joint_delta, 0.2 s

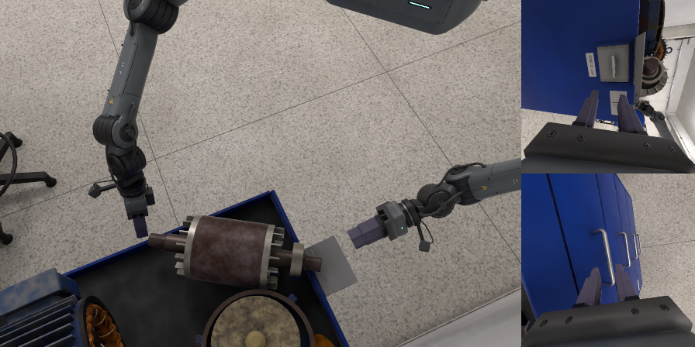R joints 37 47 -58 63 -37 -12 -53, 588 -390 777, 45 17 -88, -60 -66 -44, 28. L joints 35 46 -114 91 50 2 -53, 399 122 809, 70 -66 -26, 1 -35 93, 36. Torso joints 494. Base. Camera 771 81 1839, -38 -22 -90, -42 91 -4

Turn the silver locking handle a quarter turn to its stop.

L453463541402551576596500 B500500500
